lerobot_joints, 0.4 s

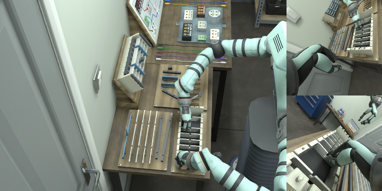R joints 74 35 -63 88 115 -60 -26, 486 51 34, -2 17 -99, -11 98 17, 0, tips 13 34 104, 17 45 105, 1 44 105. L joints 29 92 -5 111 123 -74 10, 478 347 189, 0 0 -100, -77 64 0, 18, tips 13 -24 105, 18 -54 105, 4 -55 105. Torso joints 183. Base. Camera 462 1104 1523, 13 -63 -76, -99 -14 -6
{"right_j1.pos": 73.6, "right_j2.pos": 34.7, "right_j3.pos": -63.4, "right_j4.pos": 87.8, "right_j5.pos": 114.7, "right_j6.pos": -59.6, "right_j7.pos": -26.1, "right_grip.pos": 0, "right_thumb_x.pos": 12.6, "right_thumb_y.pos": 33.7, "right_thumb_z.pos": 103.9, "right_index_x.pos": 17.3, "right_index_y.pos": 45.2, "right_index_z.pos": 105.1, "right_middle_x.pos": 1.2, "right_middle_y.pos": 44.0, "right_middle_z.pos": 104.8, "left_j1.pos": 29.1, "left_j2.pos": 91.7, "left_j3.pos": -5.0, "left_j4.pos": 111.2, "left_j5.pos": 123.4, "left_j6.pos": -74.4, "left_j7.pos": 9.7, "left_grip.pos": 22, "left_thumb_x.pos": 12.8, "left_thumb_y.pos": -24.4, "left_thumb_z.pos": 104.6, "left_index_x.pos": 17.8, "left_index_y.pos": -54.4, "left_index_z.pos": 105.5, "left_middle_x.pos": 3.5, "left_middle_y.pos": -54.8, "left_middle_z.pos": 105.5, "t1.pos": 183.3, "forward.pos": 0.0, "left.pos": 0.0, "turn_left.pos": 0.0}

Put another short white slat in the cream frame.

{"right_j1.pos": 73.6, "right_j2.pos": 34.7, "right_j3.pos": -63.4, "right_j4.pos": 87.8, "right_j5.pos": 114.7, "right_j6.pos": -59.7, "right_j7.pos": -26.2, "right_grip.pos": 7, "right_thumb_x.pos": 12.8, "right_thumb_y.pos": 28.1, "right_thumb_z.pos": 104.0, "right_index_x.pos": 17.3, "right_index_y.pos": 51.3, "right_index_z.pos": 105.2, "right_middle_x.pos": 1.9, "right_middle_y.pos": 50.4, "right_middle_z.pos": 105.0, "left_j1.pos": 29.1, "left_j2.pos": 91.7, "left_j3.pos": -5.0, "left_j4.pos": 111.2, "left_j5.pos": 123.4, "left_j6.pos": -74.4, "left_j7.pos": 9.7, "left_grip.pos": 22, "left_thumb_x.pos": 12.9, "left_thumb_y.pos": -24.0, "left_thumb_z.pos": 104.7, "left_index_x.pos": 17.7, "left_index_y.pos": -54.7, "left_index_z.pos": 105.5, "left_middle_x.pos": 3.5, "left_middle_y.pos": -55.0, "left_middle_z.pos": 105.6, "t1.pos": 183.3, "forward.pos": 0.0, "left.pos": 0.0, "turn_left.pos": 0.0}
